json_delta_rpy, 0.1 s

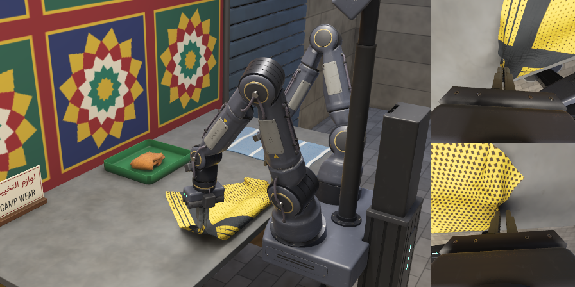R 298 -171 842, 0 0 -100, 0 -100 0, 12. L 309 274 886, 7 0 -100, -50 -87 -3, 3. Base. Camera -469 1388 1714, 51 -77 -39, -83 -55 1

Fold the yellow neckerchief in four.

{"right": {"position": {"x": -0.7, "y": -2.0, "z": 0.2}, "grip": 0.26}, "left": {"position": {"x": -0.6, "y": -0.3, "z": 0.0}, "grip": 0.04}}
